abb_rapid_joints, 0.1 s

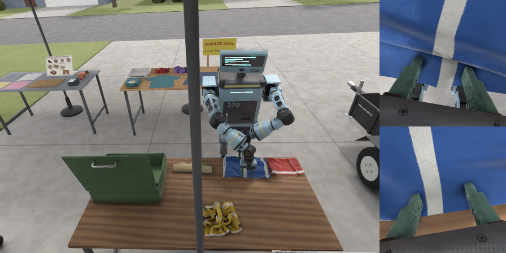R joints 87 -6 -119 50 -85 60 61, 509 19 15, 5 -1 -100, 4 100 0, 60. L joints 93 8 -125 100 -106 57 93, 334 22 14, 1 0 -100, -11 -99 0, 56. Torso joints 511. Base. Camera 1727 -293 1265, -83 -6 -56, -4 100 -5
T_ROB_R: MoveAbsJ [86.6,-5.7,-118.6,50.4,-85.2,59.9,60.8], vmax, fine, tool0;
T_ROB_R: g_MoveTo 59.6;
T_ROB_L: MoveAbsJ [92.6,8.2,-124.8,100.1,-105.6,56.7,92.8], vmax, fine, tool0;
T_ROB_L: g_MoveTo 55.8;
Set_torso [510.7];
Set_base [0.0,0.0,0.0];

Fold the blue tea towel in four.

T_ROB_R: MoveAbsJ [86.2,-6.0,-118.6,49.6,-85.2,59.8,60.4], vmax, fine, tool0;
T_ROB_L: MoveAbsJ [92.3,8.1,-125.0,99.6,-105.7,56.6,92.6], vmax, fine, tool0;
Set_base [-0.2,0.0,0.0];
